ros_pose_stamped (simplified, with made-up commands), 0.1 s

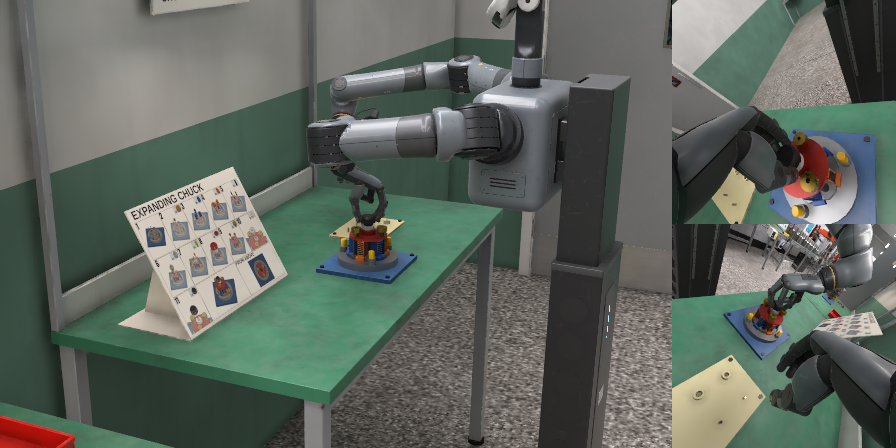R 610 -239 172, 0 0 -100, -35 94 0, 28, tips 17 25 123, 26 69 125, 6 70 124, -13 41 66. L 445 -39 133, 0 -1 -100, 67 74 -1, 29, tips 17 -24 123, 26 -70 125, 6 -68 125, -14 -42 57. Base. Camera -497 1934 813, 44 -84 -31, -89 -46 0
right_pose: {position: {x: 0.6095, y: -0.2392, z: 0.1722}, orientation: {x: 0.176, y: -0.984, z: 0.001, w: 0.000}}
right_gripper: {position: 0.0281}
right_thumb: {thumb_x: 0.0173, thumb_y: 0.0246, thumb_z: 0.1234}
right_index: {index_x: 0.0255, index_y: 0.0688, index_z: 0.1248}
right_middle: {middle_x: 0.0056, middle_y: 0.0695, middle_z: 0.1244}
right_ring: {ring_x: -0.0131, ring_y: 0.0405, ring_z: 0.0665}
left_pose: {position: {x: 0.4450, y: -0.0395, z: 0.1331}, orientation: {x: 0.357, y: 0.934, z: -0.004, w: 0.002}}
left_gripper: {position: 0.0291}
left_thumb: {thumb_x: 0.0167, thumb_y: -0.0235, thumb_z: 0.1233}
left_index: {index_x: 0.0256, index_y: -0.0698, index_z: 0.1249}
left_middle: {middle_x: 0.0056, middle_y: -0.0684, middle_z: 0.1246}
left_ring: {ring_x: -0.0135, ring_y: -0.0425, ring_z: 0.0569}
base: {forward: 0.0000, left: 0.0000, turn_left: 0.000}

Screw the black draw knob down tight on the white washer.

right_pose: {position: {x: 0.6096, y: -0.2394, z: 0.1719}, orientation: {x: 0.176, y: -0.984, z: 0.001, w: 0.000}}
right_gripper: {position: 0.0282}
right_thumb: {thumb_x: 0.0176, thumb_y: 0.0248, thumb_z: 0.1232}
right_index: {index_x: 0.0260, index_y: 0.0694, index_z: 0.1248}
right_middle: {middle_x: 0.0056, middle_y: 0.0700, middle_z: 0.1249}
right_ring: {ring_x: -0.0133, ring_y: 0.0405, ring_z: 0.0666}
left_pose: {position: {x: 0.4446, y: -0.0399, z: 0.1332}, orientation: {x: 0.383, y: 0.924, z: -0.004, w: 0.001}}
left_gripper: {position: 0.0143}
left_thumb: {thumb_x: 0.0189, thumb_y: -0.0513, thumb_z: 0.1143}
left_index: {index_x: 0.0246, index_y: -0.0538, index_z: 0.1207}
left_middle: {middle_x: 0.0056, middle_y: -0.0553, middle_z: 0.1195}
left_ring: {ring_x: -0.0134, ring_y: -0.0426, ring_z: 0.0566}
base: {forward: 0.0001, left: 0.0000, turn_left: 0.000}
